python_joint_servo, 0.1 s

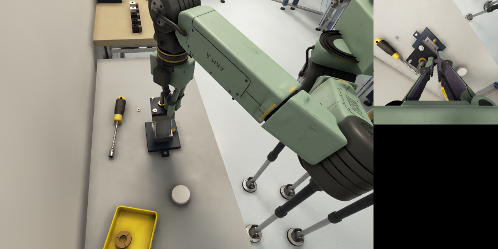R joints -76 105 71 113 68 101 77, 626 118 164, 0 0 -100, -88 48 0, 7. Torso joints 602. Base. Camera 575 513 584, 1 -63 -78, -99 -11 8
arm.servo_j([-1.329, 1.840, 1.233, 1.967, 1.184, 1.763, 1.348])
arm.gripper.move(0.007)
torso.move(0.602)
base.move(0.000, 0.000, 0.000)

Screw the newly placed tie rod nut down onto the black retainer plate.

arm.servo_j([-1.330, 1.837, 1.228, 1.973, 1.184, 1.766, 1.861])
